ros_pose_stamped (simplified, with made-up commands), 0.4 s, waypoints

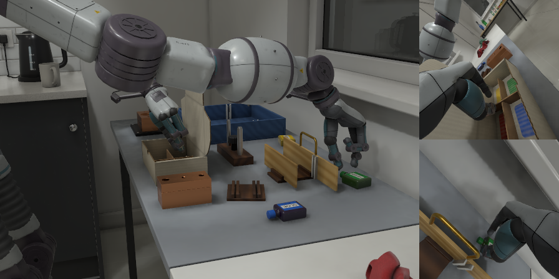R 923 -187 52, 3 -19 -98, 94 34 -4, 16, tips 21 33 153, 23 84 155, 9 54 93. L 506 -22 70, 37 -9 -93, -29 93 -21, 6, tips 22 -40 153, 24 -77 155, 9 -54 91. Base. Camera 460 -1279 440, 10 96 -27, 99 -11 -3
right_pose: {position: {x: 0.9229, y: -0.1875, z: 0.0516}, orientation: {x: 0.571, y: 0.816, z: -0.069, w: 0.065}}
right_gripper: {position: 0.0159}
right_thumb: {thumb_x: 0.0215, thumb_y: 0.0326, thumb_z: 0.1528}
right_index: {index_x: 0.0229, index_y: 0.0837, index_z: 0.1548}
right_middle: {middle_x: 0.0088, middle_y: 0.0541, middle_z: 0.0930}
left_pose: {position: {x: 0.5058, y: -0.0218, z: 0.0701}, orientation: {x: -0.165, y: 0.967, z: -0.076, w: 0.178}}
left_gripper: {position: 0.0058}
left_thumb: {thumb_x: 0.0219, thumb_y: -0.0396, thumb_z: 0.1526}
left_index: {index_x: 0.0237, index_y: -0.0773, index_z: 0.1546}
left_middle: {middle_x: 0.0086, middle_y: -0.0544, middle_z: 0.0912}
base: {forward: 0.0000, left: 0.0000, turn_left: 0.000}

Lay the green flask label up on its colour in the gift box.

right_pose: {position: {x: 0.9227, y: -0.1818, z: 0.0222}, orientation: {x: 0.571, y: 0.816, z: -0.069, w: 0.066}}
right_gripper: {position: 0.0160}
right_thumb: {thumb_x: 0.0216, thumb_y: 0.0331, thumb_z: 0.1528}
right_index: {index_x: 0.0228, index_y: 0.0831, index_z: 0.1548}
right_middle: {middle_x: 0.0087, middle_y: 0.0540, middle_z: 0.0930}
left_pose: {position: {x: 0.4978, y: -0.0234, z: 0.0948}, orientation: {x: -0.165, y: 0.967, z: -0.075, w: 0.177}}
left_gripper: {position: 0.0064}
left_thumb: {thumb_x: 0.0219, thumb_y: -0.0394, thumb_z: 0.1526}
left_middle: {middle_x: 0.0087, middle_y: -0.0547, middle_z: 0.0923}
